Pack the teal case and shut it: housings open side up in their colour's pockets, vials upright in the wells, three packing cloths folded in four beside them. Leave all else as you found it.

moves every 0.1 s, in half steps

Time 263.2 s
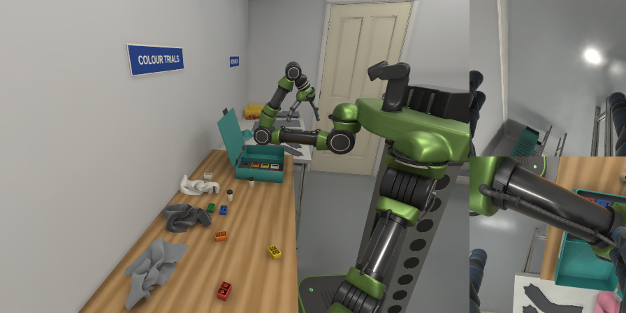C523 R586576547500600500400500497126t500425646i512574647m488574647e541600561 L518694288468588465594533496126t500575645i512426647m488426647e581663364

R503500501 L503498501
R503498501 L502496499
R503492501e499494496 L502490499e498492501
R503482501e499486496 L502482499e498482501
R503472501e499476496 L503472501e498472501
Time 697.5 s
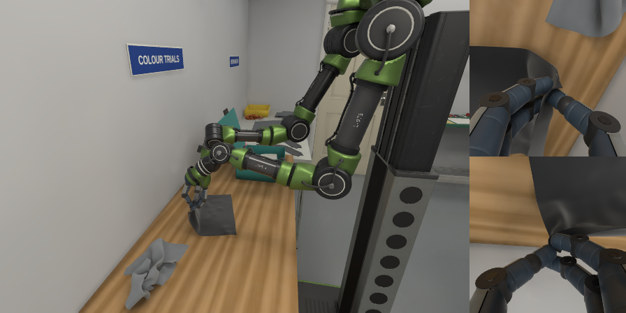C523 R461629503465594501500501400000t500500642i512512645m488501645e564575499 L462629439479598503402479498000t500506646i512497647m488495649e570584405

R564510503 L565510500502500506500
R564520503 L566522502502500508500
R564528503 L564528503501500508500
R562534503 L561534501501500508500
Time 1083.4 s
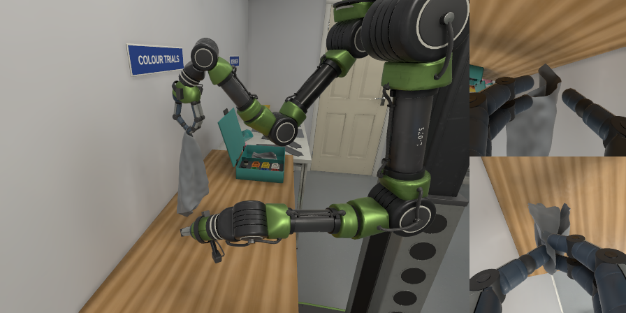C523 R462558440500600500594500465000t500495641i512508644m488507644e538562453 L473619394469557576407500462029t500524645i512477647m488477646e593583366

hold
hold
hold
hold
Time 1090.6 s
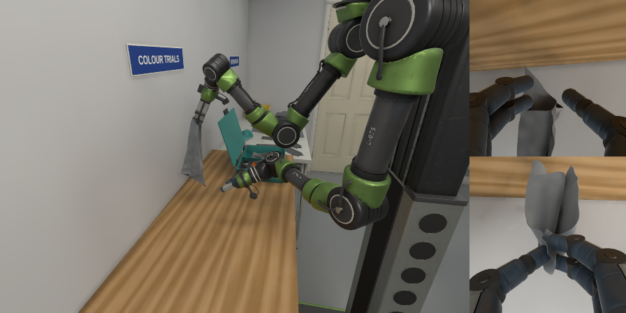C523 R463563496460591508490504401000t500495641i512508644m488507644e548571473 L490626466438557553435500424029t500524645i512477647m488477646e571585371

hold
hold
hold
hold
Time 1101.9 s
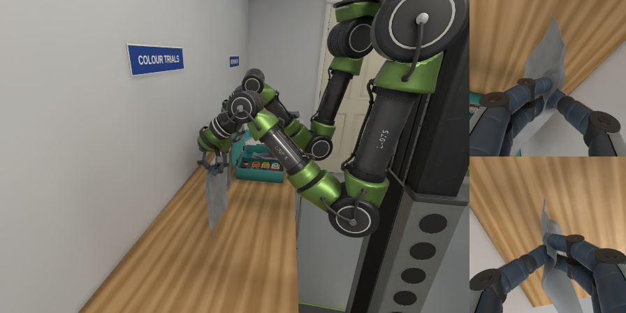C523 R496579472493600500589506455000t500495642i512508645m488507644e578583470 L483581414491592539401495487000t500506646i512496647m488497648e567585367

R512504490
L506494494
R502500499500498500500
hold
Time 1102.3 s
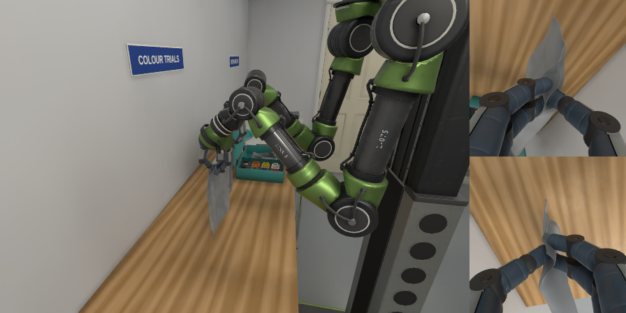C523 R497579470493600499591506458000t500495642i512508645m488507644e580583470 L484580412492593537401496490000t500505646i512496647m488497648e566585367

hold
hold
hold
hold
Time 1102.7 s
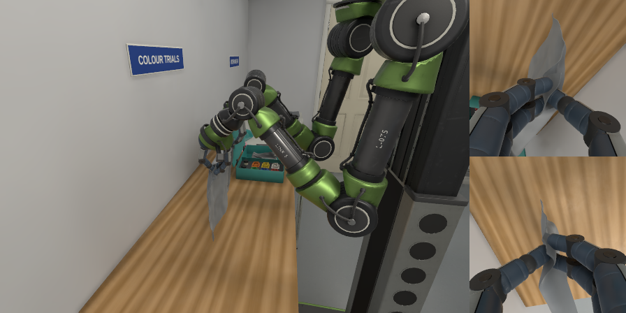C523 R497579471493600499591506458000t500495642i512508645m488507644e580583470 L484580412492593537401496490000t500505646i512496647m488497648e566585367

hold
hold
hold
hold
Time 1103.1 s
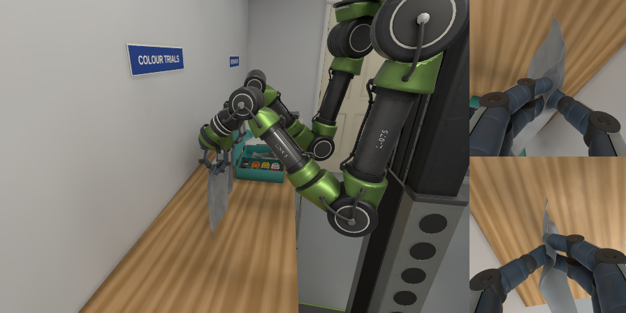C523 R497579471493600499591506458000t500495642i512508645m488507644e580583470 L484580412492593537401496490000t500505646i512496647m488497648e566585367

hold
hold
hold
hold
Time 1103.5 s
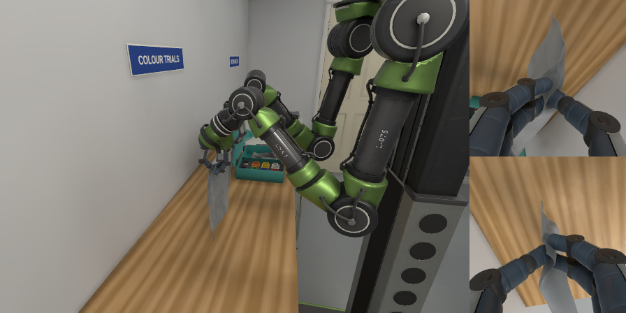C523 R497579471493600499591506458000t500495642i512508645m488507644e580583470 L484580412492593537401496490000t500505646i512496647m488497648e566585367

hold
hold
hold
hold
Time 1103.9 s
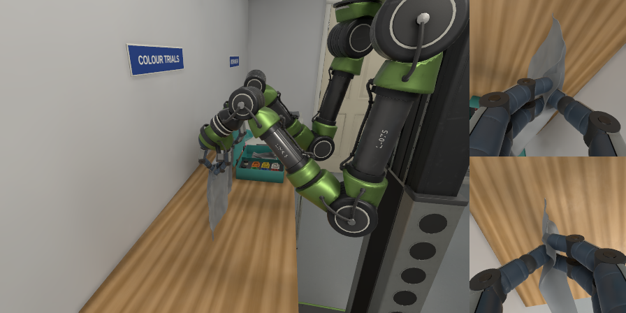C523 R497579471493600499591506458000t500495642i512508645m488507644e580583470 L484580412492593537401496490000t500505646i512496647m488497648e566585367

hold
R512504498 L510500497
R522508495501500502500 L520502496
R536516493 L534506493499500503500
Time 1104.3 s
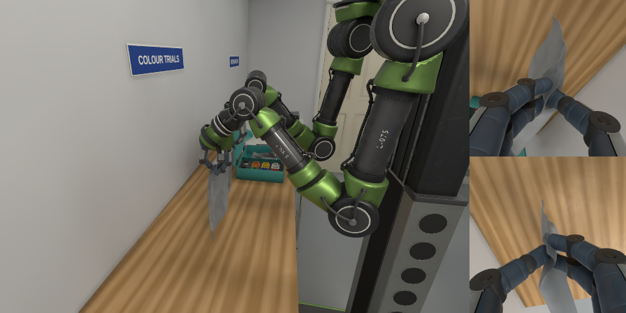C523 R498580470493600499591506458000t500495642i512508645m488507644e581584470 L485580412492593537401496490000t500505646i512496647m488497648e567585367

R543520490501500504500 L544512492499500504500
R548528491 L548516491
R545532490499500504500 L547522489499500504500
R541536491 L541524491
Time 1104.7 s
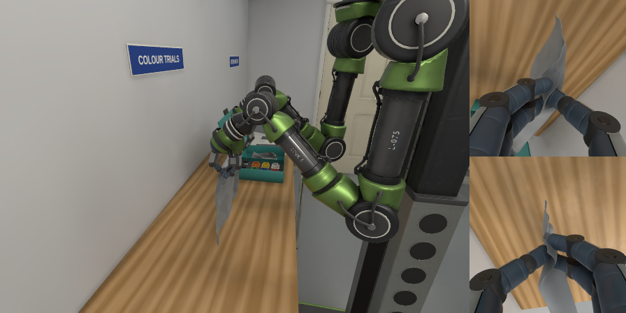C523 R505584469491600500591508458000t500495642i512508645m488507644e592585471 L492582411490593537401493490000t500505646i512496647m488497648e577585363

R537538492 L539530492
R536542493501500502500 L536534493
R532546494 L531540492
R520546496 L517542495
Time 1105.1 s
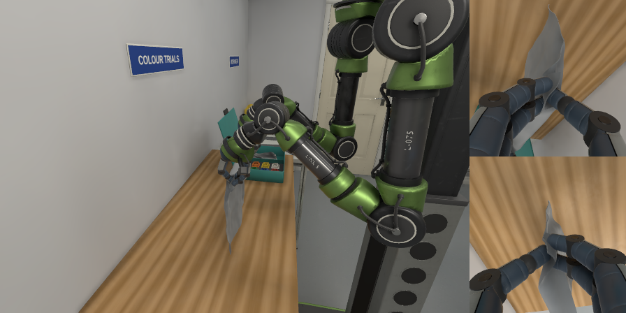C523 R511592467490599500590509458000t500495642i512508645m488507644e604585473 L498588409489593536401493490000t500505646i512496647m488497648e586584358

R504544499 L504544499
R484542503 L484542503
R469540508 L470542505
R459536509 L459536509
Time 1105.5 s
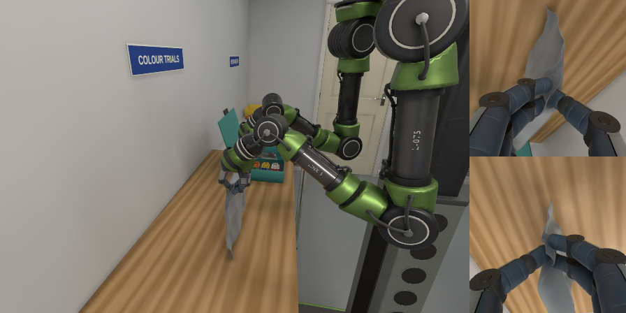C523 R510599468490599500590509458000t500495642i512508645m488507644e606585474 L496596410489593536401493490000t500505646i512496647m488497648e589584357

R455530510 L457530510
R455526510 L455524510
R455522510 L455520510
R455522510 L455520510
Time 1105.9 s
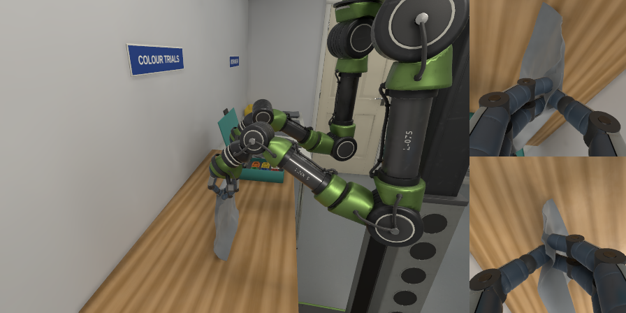C523 R501604470490600500590509458000t500495642i512508645m488507644e601585473 L488601411490593536401493490000t500505646i512496647m488497648e584584360

R455522510 L455522510
R457524510 L457526510
R459526509 L459530509
R463530508 L461532508
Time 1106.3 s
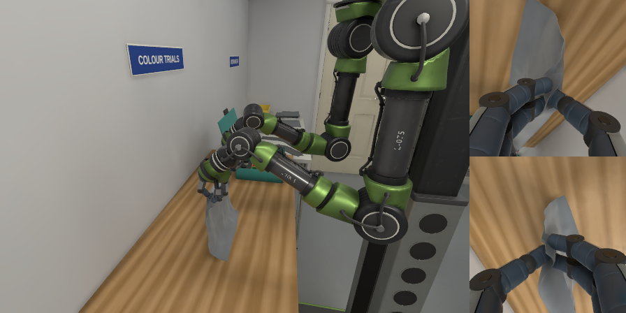C523 R493609471490600500590509458000t500495642i512508645m488507644e595585472 L480605413490593536401493490000t500505646i512496647m488497648e578585362

R464532507 L463534508
R465532509 L463534508
R465534509 L463536508
R465534509 L463536508
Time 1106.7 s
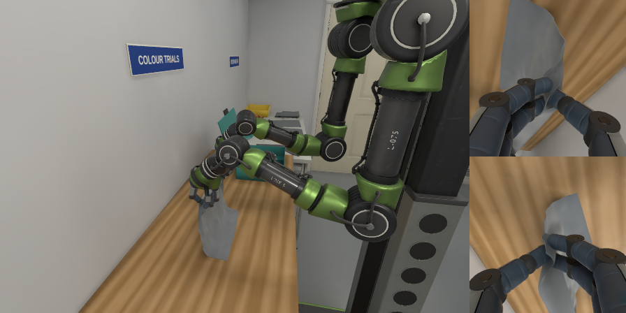C523 R487614473490600500590509458000t500495642i512508645m488507644e591585472 L474611415490593536401493490000t500505646i512496647m488497648e573585364

R466534507 L463536510
R466534507 L465536509
R466532507 L464536507
R467532508 L464536507
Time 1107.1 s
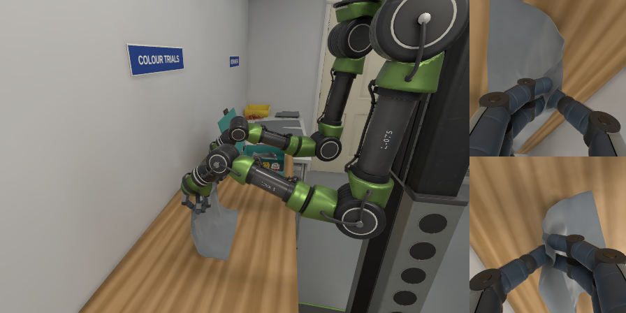C523 R481621474490600500590509458000t500495642i512508645m488507644e587585471 L467618416490593536401493490000t500505646i512496647m488497648e569585366

R469532508 L464536507
R467534508 L464536507
R469534508 L464536507
R467534508 L464536507
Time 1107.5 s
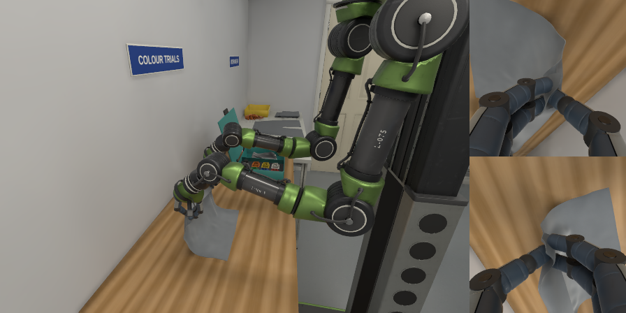C523 R476626475490600500590509458000t500495642i512508645m488507644e582584471 L461624417490593536401493490000t500505646i512496647m488497648e564585368

R468532506 L464536507
R468532506 L464536507
R468532506 L465536509
R467532508 L465536509
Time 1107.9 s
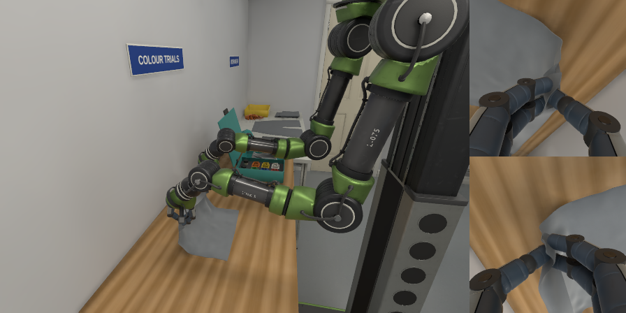C523 R469633477490600500590509458000t500495642i512508645m488507644e577583472 L454631419490593536401493490000t500505646i512496647m488497648e558584370

R467530508 L463534510
R467530508 L463534508
R466530507 L464532507
R473526507 L470528505
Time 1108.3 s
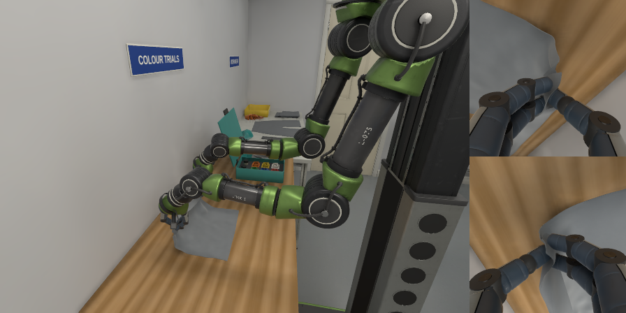C523 R463638478490600500591509458000t500495642i512508645m488507644e571581472 L447637421490593536401493490000t500505646i512496647m488497648e552582372

R478518505 L476520503
L488512502
R496502501
R502500499
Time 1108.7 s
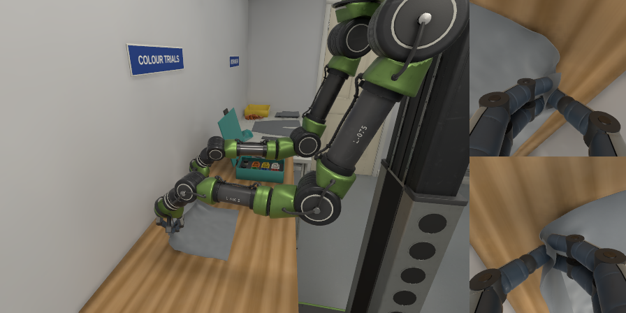C523 R460641479490600500590509458000t500495642i512508645m488507644e568580472 L444640421489593536401493490000t500505646i512496647m488497648e549581373

L502498499
hold
hold
R506496498 L510492497
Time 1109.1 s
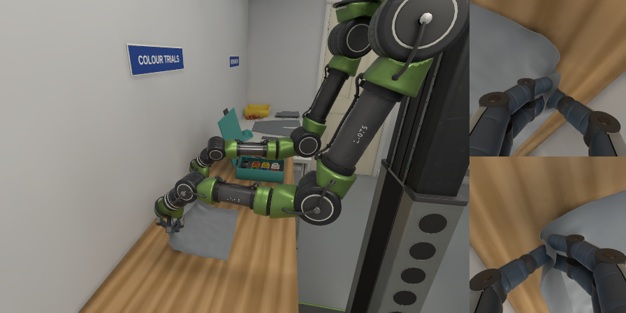C523 R460641479490599500590509458000t500495642i512508645m488507644e568580472 L444640421489593536401493490000t500505646i512496647m488497648e548581373

R510492499499498498500 L520486496
R516488497500496494500 L533476492
R522486495499494492500 L541472491
R523486493501492489500 L543472489499502498500
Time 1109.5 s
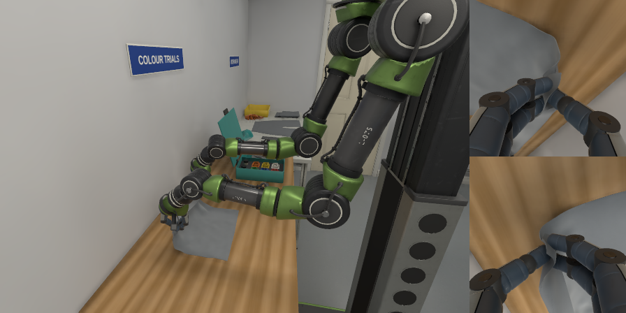C523 R462639478493600500592506461000t500495642i512508645m488507644e569581472 L449637420489593536401492490000t500505646i512496647m488497648e553582372

R523490495500492487500 L539478490499504496500
R519492494497490484500 L535482491498506494500
R518494496496488482500 L533484492498506492500
R519496494496488482500 L531488492497508490500
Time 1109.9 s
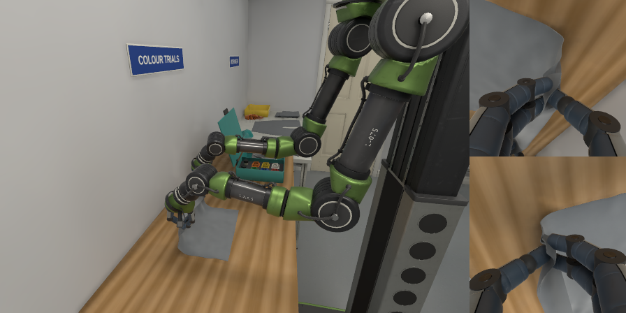C523 R466638477502600498594497466000t500495642i512508645m488507644e568580472 L455634418493593535400496493000t500505646i512496647m488497648e557583370

R522498495496488482500 L531490492497508490500
R525500494496492482500 L533496492499506490500
R525502494497494484500 L537502490499504492500
R529508493497496484500 L541514491499502492500
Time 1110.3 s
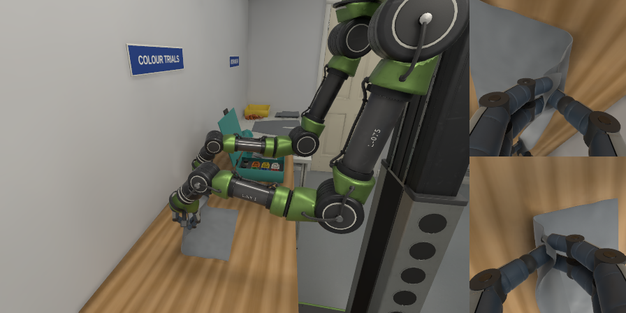C523 R470639476512599497595487471000t500495642i512508645m488507644e566580472 L460633417499594535400501496000t500505646i512496647m488497648e559584369

R531514492497498484500 L543524490
R533520492497500484500 L545534490498500494500
R533524492497500484500 L547538489498500494500
R535526491497500484500 L547540489498500494500
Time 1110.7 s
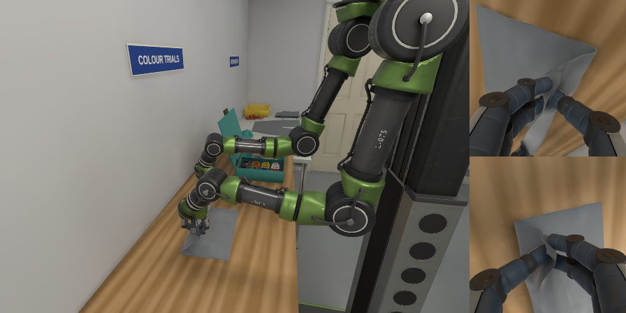C523 R475642475522597495593478472000t500495642i512508645m488507644e566580472 L468639415503594534400504496000t500505646i512496647m488497648e565585367

R537526492497500484500 L547540489498500494500
R539526492497500484500 L545538490498500494500
R539524492496500487500 L545536490498500494500
R539522490496500487500 L545534490500500494500
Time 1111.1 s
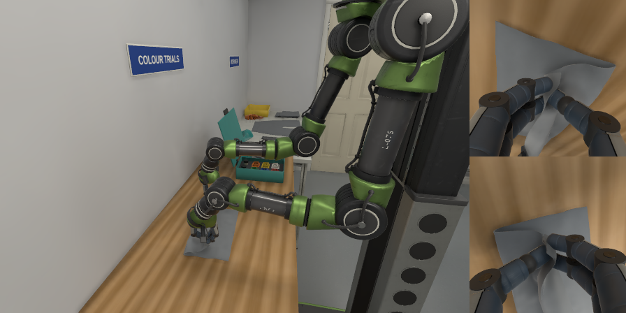C523 R481646474529595493591470472000t500495642i512508645m488507644e567580472 L475645414506594533400507496000t500505646i512496647m488497648e570585366

R539522490496500487500 L543532490
R535518491498500488500 L537528492499500496500
R529514493499500492500 L530520495
R518508496 L520512496499500498500
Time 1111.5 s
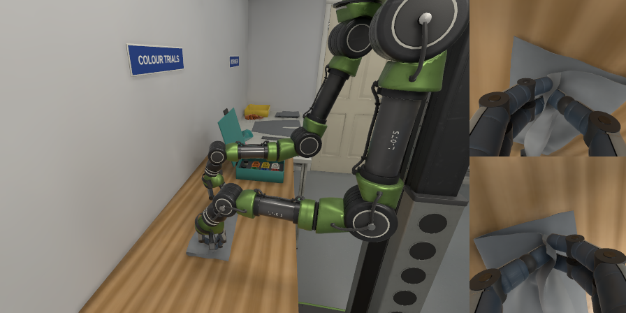C523 R487650472536593492589463473000t500495642i512508645m488507644e568581472 L482651412508594532401510496000t500505646i512496647m488497648e574585364

R510504499499500498500
hold
hold
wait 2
R506498498499500498500 L506500498
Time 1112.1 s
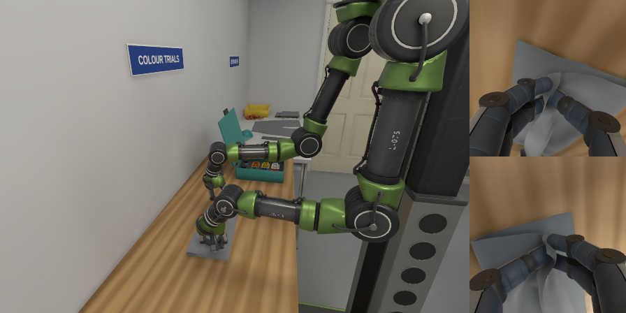C523 R488650472537593492589462473000t500495642i512508645m488507644e569581472 L482651412508594533401510496000t500505646i512496647m488497648e575585364

R511500496498500494500 L510504497499500498500
R518504496497500490500 L513508496499500496500
R520508496499500490500 L517510495498500494500
R516510497499500496500 L518510496498500494500
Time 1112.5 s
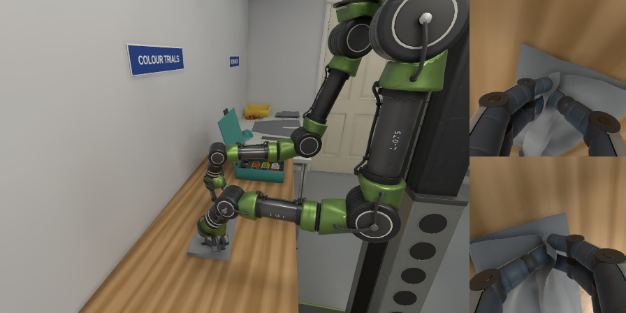C523 R490651471540591491587459473000t500495642i512508645m488507644e568581472 L483652411510594532401512496000t500505646i512496647m488497648e576585363

R510512497501500504500 L518510496498500494500
R504514499501500510500 L516508497498500494500
R502516499502500512500 L513506496498500494500
R503516501504500511500 L510504499
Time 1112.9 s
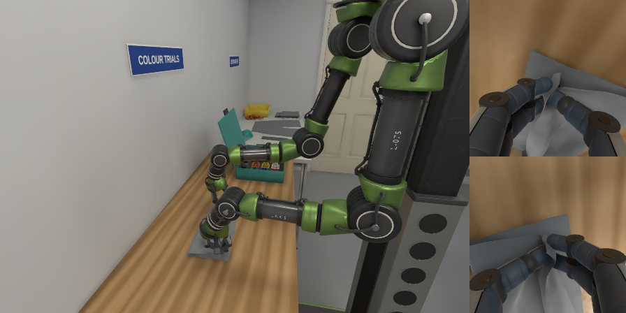C523 R491653471538592491588461473000t500495642i512508645m488507644e571581472 L486654411513594531401515496000t500505646i512496647m488497648e576585363

R503514501503500510500 L508504499
L504502501501500497500
R502504499 L504500499
hold
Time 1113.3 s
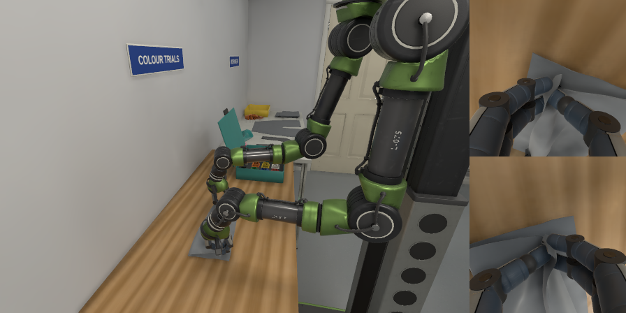C523 R491655471534594492590465473000t500495642i512508645m488507644e573582472 L487655411515594531402517496000t500505646i512496647m488497648e576585363

hold
hold
hold
R504500499501500504500t500509495i500491496m500492496 Lt500481488i500515492m500517491
R504502499502500508500t500496500i500503499m500503500 Lt500493494i500504496m500505495
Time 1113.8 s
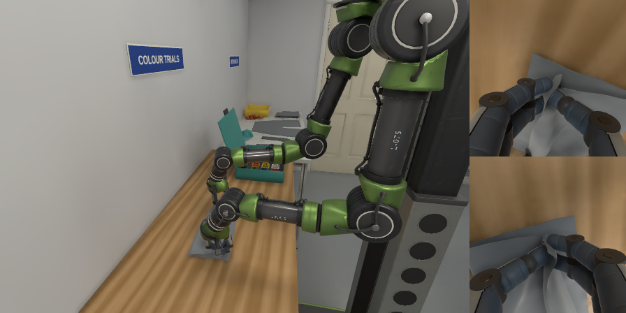C523 R491655471533594492590466473000t500495642i512508645m488507644e573582472 L487655411515594531402517496000t500505646i512496647m488497648e576585363

R504502501502500512500t500480503i500516501m500517502 L502500499499500503500t500507498i500491499m500491498
R506504500503500516500t500475504i500521502m500521502 L504498499499500504500t500512500i500486500m500486499
R506502500504500518500t500477503i500519502m500519502 Lt500513501i500485501m500485500
R508502498504500520500t500488501i500511501 L506498498501500504500i500491501
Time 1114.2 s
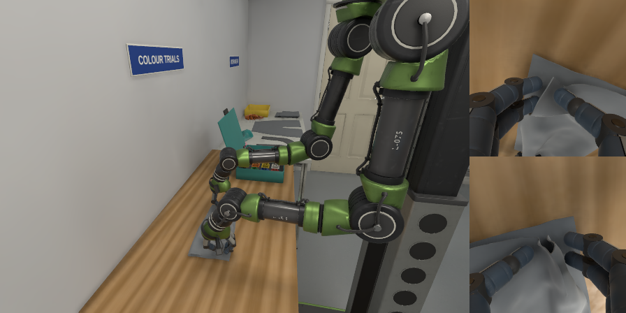C523 R491656471524597494593475472035t500475645i512527646m488526646e579583472 L487654410513594531401515496015t500517645i512484646m488485646e577585363

R508504498504500520500t500491501 Lt500503501i500497501m500496501
R508504498504500520500t500493501i500501500 L506500498501500504500
R508504499504500518500 L508500498502500506500t500498499i500501500m500501500
R510504499504500518500 L513500496502500508500t500494498i500505499m500505499
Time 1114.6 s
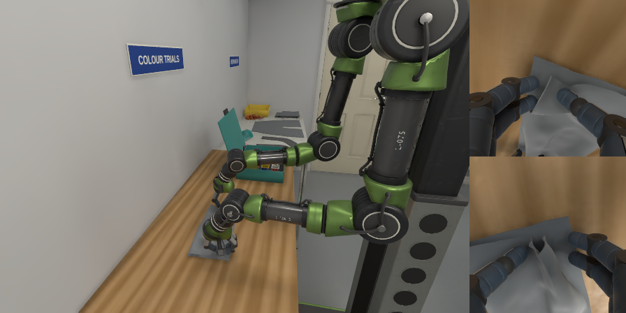C523 R492656471513599497595487472042t500470645i512529646m488529646e586584472 L488655410511594532401513496018t500518645i512483647m488483647e578585362

R516504499504500518500t500496501 L518498492502500508500t500494498
R520502498504500520500 L524498490501500510500t500496499i500503499m500503499
R522502497503500516500t500498501 L524498490t500504501i500498500m500498500
R518500496504500511500 L521500493502500506500m500497501
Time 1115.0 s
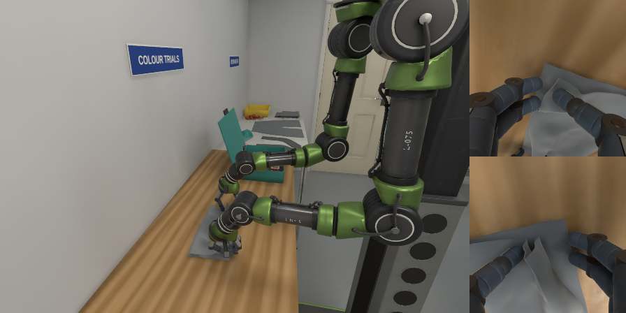C523 R494657471503600499596496472046t500466646i512529646m488529646e594585472 L491655409507594533400509496010t500514644i512486646m488486646e584584360

R512500498502500508500t500501501 L511498496501500504500i500497501
R504500499501500504500t500502500 L506500498
Rt500503500
Rt500503499
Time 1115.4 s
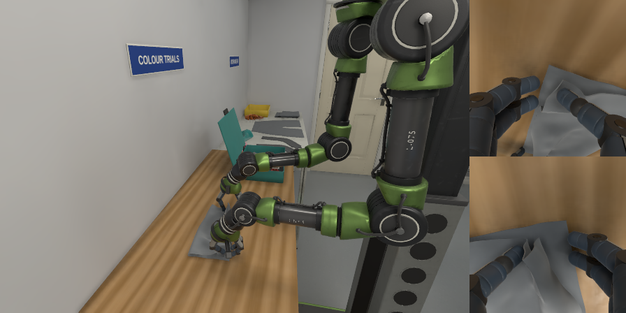C523 R495657470500600500596500472044t500468646i512529646m488529646e597585472 L492655408505594533400507496018t500518645i512483647m488483647e586584359

Rt500503499
R504498499
hold
hold
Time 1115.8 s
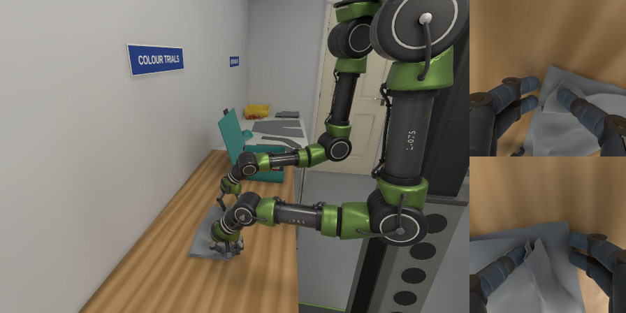C523 R495657470500600500596500471042t500470645i512529646m488529646e597585472 L493655408505594533400507496018t500518645i512483647m488483647e586584359

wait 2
R500492500
R500484500
R500474500 L502500499
R501470502 L503500497
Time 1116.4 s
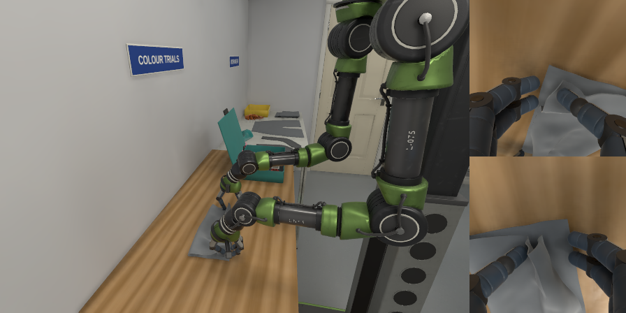C523 R495655470500600500596500471042t500470645i512529646m488529646e597585472 L492655408505594533400507496018t500518645i512483647m488483647e586584359

R501474502 L505502496
R503480501 L505502496
R511490496 L506504494501500502500
R522496495 L506506494501500504500
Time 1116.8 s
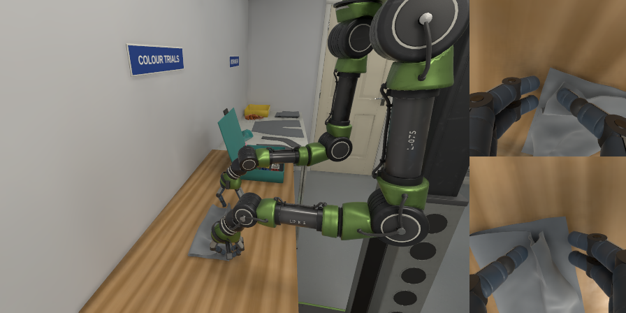C523 R495651470500600500596500471042t500470645i512529646m488529646e598585472 L493655408505594533400507496018t500518645i512483647m488483647e587584359

R525502494 L508506491
R524508497 L508504493501500504500
R518518496 L506502494
R516526497 L505500496501500504500
